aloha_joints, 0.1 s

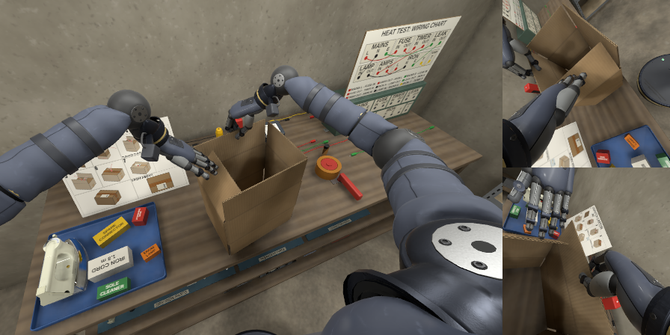R joints 58 49 -50 79 90 -64 -36, 627 -267 322, 6 6 -100, 59 80 9, 0, tips 25 54 118, 20 68 124, 5 48 125, -12 54 122, -28 87 110. L joints 82 10 -82 75 88 -78 -27, 536 -40 324, 1 33 -94, 0 94 33, 31, tips 55 -104 75, 27 -143 97, 2 -156 99, -18 -145 97, -40 -123 85. Torso joints 871. Base. Head -28 48. Camera 120 -38 781, 59 -32 -74, -47 -88 0
[1.423, 0.179, -1.436, 1.308, 1.536, -1.356, -0.474, 0.32, 0.055, -0.104, 0.075, 0.027, -0.143, 0.097, 0.002, -0.156, 0.099, -0.018, -0.145, 0.097, -0.040, -0.123, 0.085, 1.017, 0.852, -0.872, 1.380, 1.568, -1.124, -0.628, 0.00, 0.025, 0.054, 0.118, 0.020, 0.068, 0.124, 0.005, 0.048, 0.125, -0.012, 0.054, 0.122, -0.028, 0.087, 0.110, 0.871, 0.000, 0.000, 0.000, -0.489, 0.834]

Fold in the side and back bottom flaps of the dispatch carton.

[1.393, 0.193, -1.455, 1.360, 1.515, -1.323, -0.439, 0.34, 0.055, -0.104, 0.075, 0.027, -0.144, 0.096, 0.004, -0.158, 0.095, -0.018, -0.145, 0.097, -0.040, -0.122, 0.085, 1.038, 0.854, -0.913, 1.407, 1.545, -1.091, -0.541, 0.00, 0.020, 0.074, 0.104, 0.020, 0.062, 0.122, 0.006, 0.033, 0.116, -0.012, 0.054, 0.122, -0.027, 0.088, 0.110, 0.870, 0.000, 0.000, 0.000, -0.489, 0.834]
